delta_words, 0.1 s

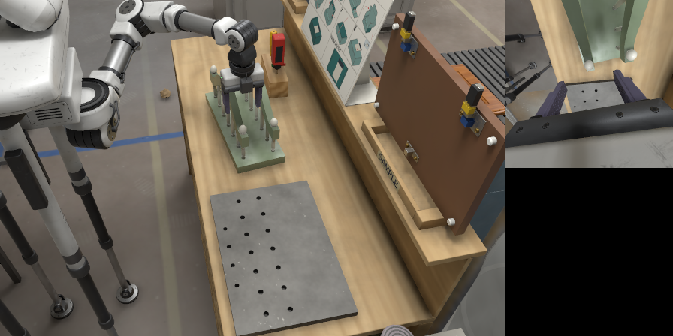R -28 838 1052, -1 100 2, 95 0 32, 80. Camera 1079, 0 72 69, 100 0 0

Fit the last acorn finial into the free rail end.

R up 18 tipaway 0
